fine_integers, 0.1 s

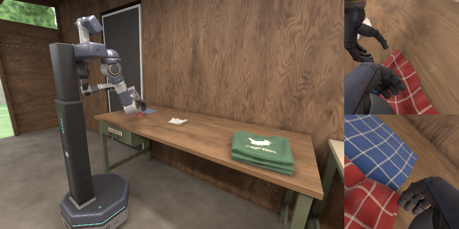R 496 3 859, 0 0 -100, 99 12 0, 47, tips 15 16 124, 21 78 125, 4 78 125, -12 78 122, -28 80 109. L 457 194 874, 0 0 -100, 0 100 0, 52, tips 15 -14 124, 21 -80 125, 4 -81 125, -12 -81 121, -28 -83 109. Base. Camera -526 -1191 1243, 76 59 -26, 62 -78 2
49565,295,85865,-20882,-23468,-35,4702,1469,1601,12402,2115,7820,12516,416,7785,12522,-1243,7844,12174,-2789,8016,10912,45661,19420,87386,-51,31406,1,5158,1518,-1382,12411,2085,-8021,12549,407,-8058,12502,-1229,-8093,12138,-2784,-8304,10949,0,0,0

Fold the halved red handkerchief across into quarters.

49781,291,85804,-22077,-22342,-12,4675,1447,1576,12403,2118,7804,12514,370,7834,12523,-1246,7828,12171,-2783,8009,10913,45662,19406,87388,-50,31409,0,5129,1537,-1411,12431,2086,-8011,12551,408,-8083,12495,-1225,-8113,12140,-2778,-8324,10946,-8,-3,0
